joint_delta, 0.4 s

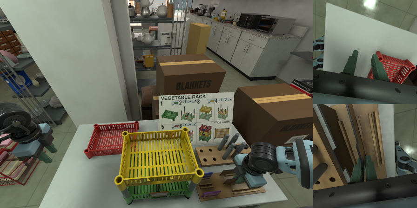R joints 84 78 -105 119 64 -60 141, 318 -394 48, 0 -1 -100, -100 2 0, 6. L joints 98 65 -88 106 -96 84 -47, 451 365 194, -1 0 -100, 100 4 -1, 32. Torso joints 469. Base. Head -7 40. Camera 157 -11 658, 76 -10 -64, -13 -99 0

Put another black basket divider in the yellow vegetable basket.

R540510476516511490499494 L502501501502501501500500 T499
